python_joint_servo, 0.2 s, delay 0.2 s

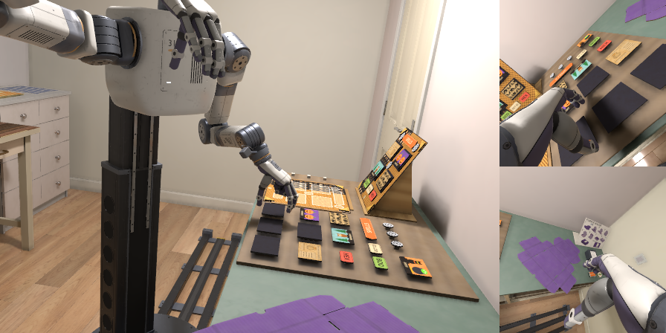R joints 108 66 -76 122 -98 91 -125, 479 -261 478, 0 0 -100, 100 0 0, 96, tips 15 -12 123, 21 106 124, 4 106 125, -13 107 122, -28 104 102. L joints -32 18 -14 137 -21 -77 50, 308 235 64, 0 0 -100, -89 -45 0, 79, tips 15 0 125, 24 -94 125, 6 -94 125, -10 -40 66, -21 -39 60. Torso joints 799. Base. Camera 1068 -757 517, -64 72 -26, 73 68 10
right.servo_j([1.880, 1.149, -1.324, 2.132, -1.717, 1.592, -2.175])
right.gripper.move(0.096)
right.move_thumb(0.015, -0.012, 0.123)
right.move_index(0.021, 0.106, 0.124)
right.move_middle(0.004, 0.106, 0.125)
right.move_ring(-0.013, 0.107, 0.122)
right.move_little(-0.028, 0.104, 0.102)
left.servo_j([-0.556, 0.306, -0.248, 2.399, -0.366, -1.350, 0.868])
left.gripper.move(0.079)
left.move_thumb(0.015, 0.000, 0.125)
left.move_index(0.024, -0.094, 0.125)
left.move_middle(0.006, -0.094, 0.125)
left.move_ring(-0.010, -0.040, 0.066)
left.move_little(-0.021, -0.039, 0.060)
torso.move(0.799)
base.move(0.000, 0.000, 0.000)

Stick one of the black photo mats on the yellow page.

right.servo_j([1.883, 1.144, -1.323, 2.137, -1.718, 1.596, -2.167])
left.servo_j([-0.561, 0.309, -0.243, 2.400, -0.361, -1.345, 0.869])
left.move_index(0.023, -0.094, 0.125)
base.move(0.044, -0.061, 0.085)
